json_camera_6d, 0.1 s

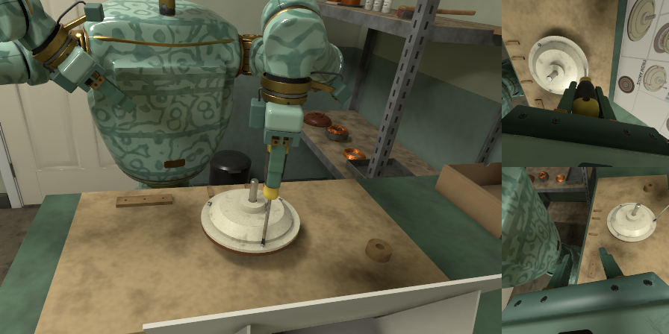R -239 -125 629, 52 48 71, 55 45 -70, 50. L 36 9 530, -9 87 48, -3 48 -87, 33. Base. Camera 471, 9 -87 -48
{"right": {"position": [-0.239, -0.125, 0.629], "rotation": [0.654, -0.756, 0.033, 0.554, 0.449, -0.701], "gripper": 0.050}, "left": {"position": [0.036, 0.009, 0.530], "rotation": [0.996, 0.088, 0.017, -0.028, 0.484, -0.874], "gripper": 0.033}, "base": [0.000, 0.000, 0.000]}

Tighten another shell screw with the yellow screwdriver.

{"right": {"position": [-0.239, -0.125, 0.629], "rotation": [0.654, -0.755, 0.033, 0.554, 0.449, -0.701], "gripper": 0.050}, "left": {"position": [0.035, 0.011, 0.530], "rotation": [0.855, 0.316, -0.411, -0.512, 0.385, -0.768], "gripper": 0.023}, "base": [0.000, 0.000, 0.000]}
